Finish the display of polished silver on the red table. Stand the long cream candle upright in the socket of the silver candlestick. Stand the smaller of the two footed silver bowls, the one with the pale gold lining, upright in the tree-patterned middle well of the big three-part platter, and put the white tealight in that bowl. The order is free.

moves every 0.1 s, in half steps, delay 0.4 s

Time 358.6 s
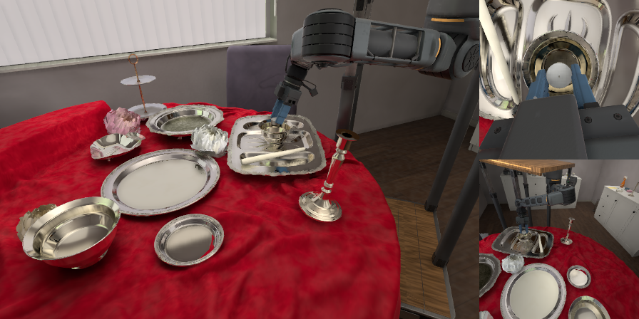C531 R531608491461591490473499596037e549526412

hold
R502498501
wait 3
R499508502
R497522501
R498536499
R498544499
R497546501
R496542501
R497530501
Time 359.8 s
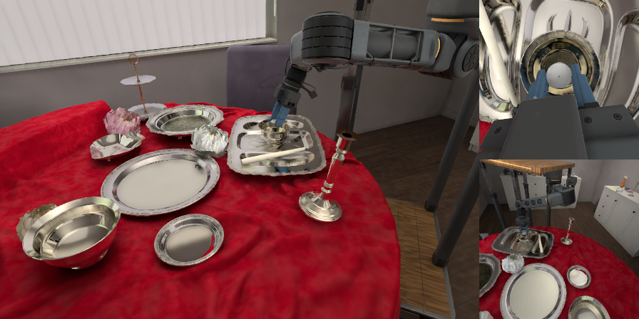C531 R531612491461591490473499596037e548529412

R500516500
R502504501
R502500501
hold
hold
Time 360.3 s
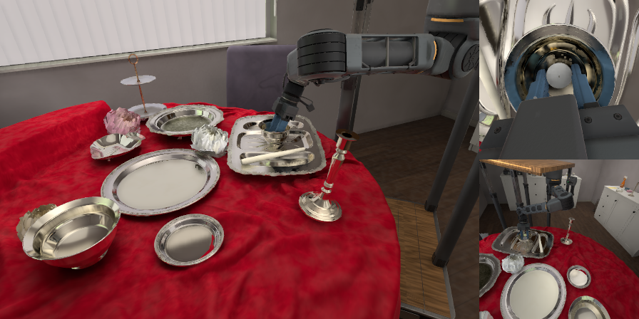C531 R530623491461591490473499596037e547536413

R502498501500500500508
hold
hold
hold
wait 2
R502494501
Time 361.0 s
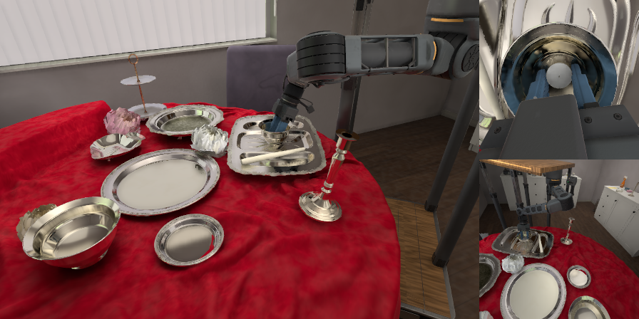C531 R530623491460591490473499596037e547537413

R502482501
R502458501e505480491
R502428501
R495422483499500496500
R485434452502498488500
